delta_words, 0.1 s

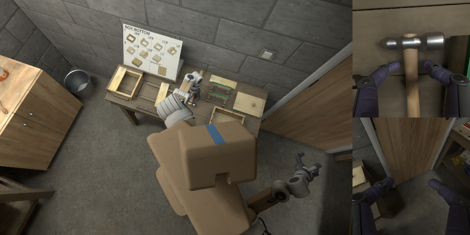R 645 1012 106, 64 57 51, 62 0 -78, 59, tips 0 -38 146, 0 38 147. L 103 1361 599, -6 99 -16, -93 0 36, 38, tips 0 27 146, 0 -27 147. Base. Camera 1385, -1 95 31, 100 1 0

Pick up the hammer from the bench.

R right 0 tipaway 0 close 1t500500500i500500500 L right 1 down 1 away 1 open 1t500500500i500499500 B500500500
